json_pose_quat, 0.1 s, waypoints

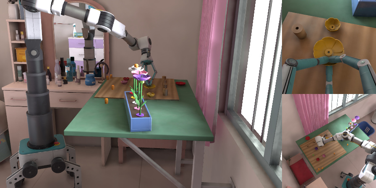R 662 -295 835, -11 -53 -84, -76 58 -27, 2, tips 0 -6 199, 5 2 199, -10 6 200. Base. Camera 22 -1792 1253, 35 89 -28, 93 -36 2
{"arm": {"position": [0.662, -0.295, 0.835], "rotation": [0.167, 0.393, -0.874, 0.230], "gripper": 0.002, "thumb": [0.000, -0.006, 0.199], "index": [0.005, 0.002, 0.199], "middle": [-0.010, 0.006, 0.200]}, "base": [0.000, 0.000, 0.000]}

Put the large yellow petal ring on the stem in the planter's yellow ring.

{"arm": {"position": [0.643, -0.306, 0.913], "rotation": [0.168, 0.393, -0.875, 0.229], "gripper": 0.000, "thumb": [0.000, 0.000, 0.197], "index": [-0.002, -0.001, 0.196], "middle": [-0.001, 0.000, 0.196]}, "base": [0.000, 0.000, 0.001]}
